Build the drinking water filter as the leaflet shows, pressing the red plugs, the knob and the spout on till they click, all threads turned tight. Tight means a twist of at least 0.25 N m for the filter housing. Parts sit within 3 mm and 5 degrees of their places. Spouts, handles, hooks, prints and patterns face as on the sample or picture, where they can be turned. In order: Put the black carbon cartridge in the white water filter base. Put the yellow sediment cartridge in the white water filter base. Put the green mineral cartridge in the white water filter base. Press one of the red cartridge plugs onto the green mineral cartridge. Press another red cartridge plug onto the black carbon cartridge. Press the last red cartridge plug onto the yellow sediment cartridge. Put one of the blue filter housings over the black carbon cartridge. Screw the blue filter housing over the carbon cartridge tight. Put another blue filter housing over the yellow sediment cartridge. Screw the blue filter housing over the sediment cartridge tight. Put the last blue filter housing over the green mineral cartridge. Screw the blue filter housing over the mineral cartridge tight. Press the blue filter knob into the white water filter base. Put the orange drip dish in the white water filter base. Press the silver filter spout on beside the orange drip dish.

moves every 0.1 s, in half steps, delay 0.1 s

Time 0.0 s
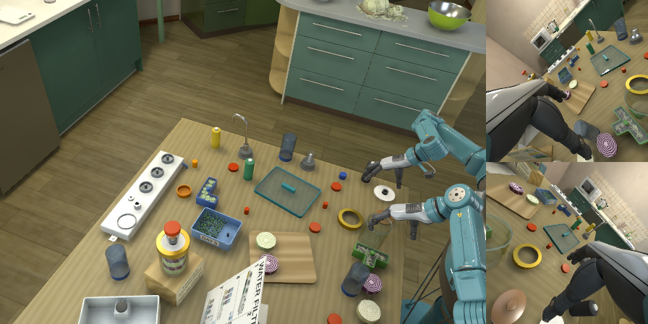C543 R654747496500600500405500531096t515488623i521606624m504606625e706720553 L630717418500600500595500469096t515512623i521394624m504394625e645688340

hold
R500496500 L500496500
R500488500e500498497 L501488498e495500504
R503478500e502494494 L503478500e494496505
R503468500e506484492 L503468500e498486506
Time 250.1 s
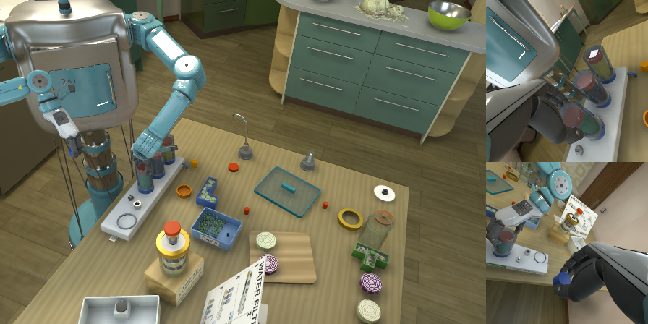C543 R388715480500600500565500424022t515525624i521563625m504563625e307672466 L436747497499600499547500412051t518487624i519420625m503422625e472671531

Lt498472494
L510500510503502500500
L510500510503508500500
Rt503516496i500490497m500495498 L508500509503522500500t497472494
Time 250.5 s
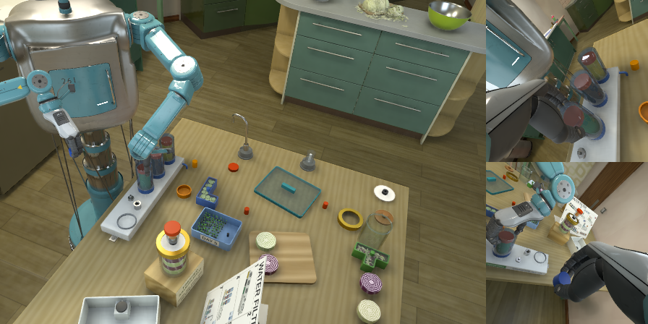C543 R388715480500600500565500424022t515525624i521563625m504563625e306672466 L436747497499600499545500411050t519487624i519420625m503422625e472671531

L508500509504528498500
Lt494472494
hold
L513500510501506498500t490472494m502505499
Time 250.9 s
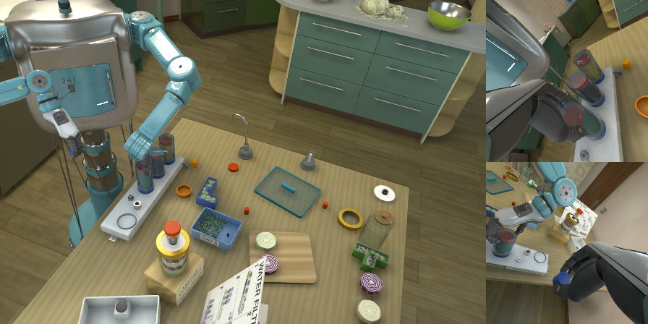C543 R388715480500600500565500424022t516525624i521563625m504563625e307672466 L435747497500600500535500406050t522487624i518420625m502423625e470671529

hold
Lt488472494
Lt494484498i501510499m501503499
L510500510503504500500t500499500i500501500m500501500
Lt501501500i500499500m500499500
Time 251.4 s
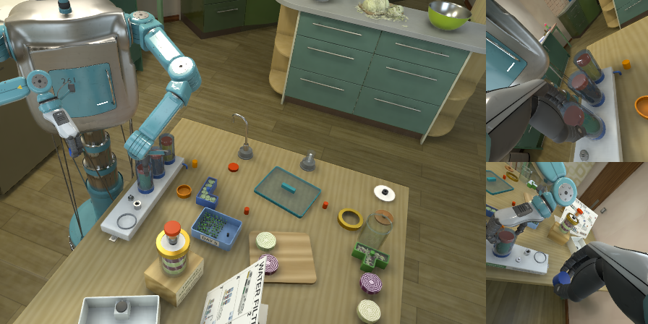C543 R388715480500600500565500424022t516525624i521563625m504563625e307672466 L436747497499600499535500407051t521487624i517420625m502423625e471671530

L509500507501504498500t501501500i501498500m501498500
L505500504501502498500t502500500i500497500m501498500
Lt502501500i500497500m500498500
L499500502502482501500t499504500i501494500m501493500
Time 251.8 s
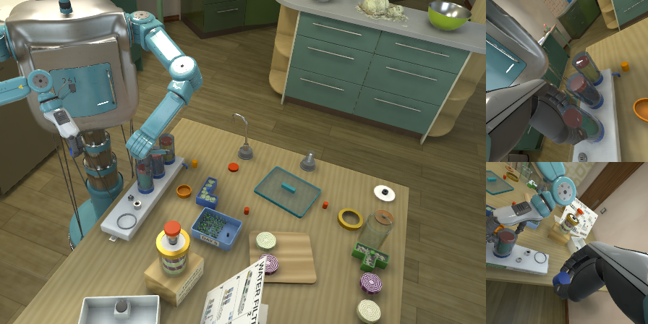C543 R388715480500600500565500424022t516525624i521563625m504563625e307672466 L437747498500600500535500406057t521491625i518418625m502420625e471671530

L499500502500440500500t496504500i502497500e533500526
L499500502500408500500t495502500i502498500
Rt501515496 L502500501500394500500t496500499i502500500m501498500e563496559
L500500500500392500500t497499500
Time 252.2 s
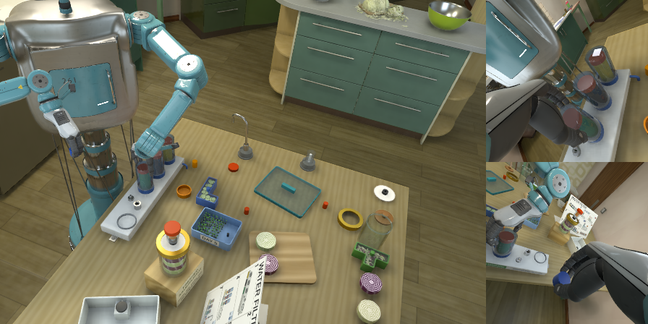C543 R388715480500600500565500424022t516525624i521563625m504563625e307672466 L437747498500600500567500426065t518494625i520414625m503414625e477671535

L498498499500392500500
L497498500500394500500e553480572
L498500499500394500500
L498498499499408502500e529462548
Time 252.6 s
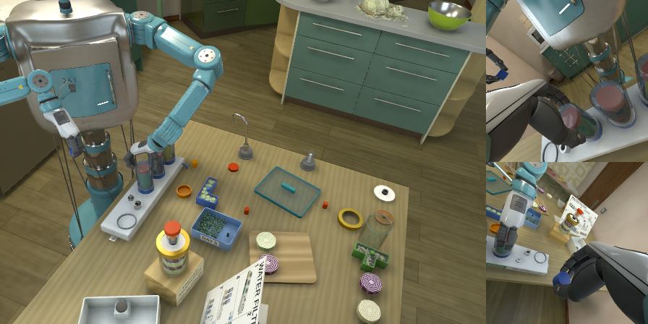C543 R388715480500600500565500424022t515525624i521563625m504563625e306672466 L437747498501600501600499495064t516493624i521414625m504414625e490669550

L497498500499438502500
L498498499499460502500
L498502499500470500500
L500500500500472500500
